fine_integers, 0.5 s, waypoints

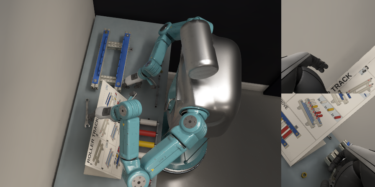R 350 -72 846, 0 -1 -100, 98 20 0, 12, tips 17 28 107, 17 66 108, 7 44 74. L 419 236 1142, 0 0 -100, -100 0 0, 96, tips 15 12 123, 21 -106 124, 4 -106 125. Base. Camera 262 657 2365, 2 -42 -91, -99 -14 4
35017,-7177,84572,19830,24306,-72,1196,1733,2787,10669,1742,6600,10781,656,4366,7403,41911,23611,114231,22218,-22210,-6,9600,1523,1199,12310,2117,-10568,12423,411,-10622,12529,0,0,0

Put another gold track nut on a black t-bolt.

34048,-5619,81746,19457,24716,-71,1161,1730,2835,10709,1743,6595,10774,655,4362,7375,41923,23595,114222,22213,-22212,-4,9600,1523,1199,12310,2117,-10567,12424,411,-10620,12530,-15,-18,0
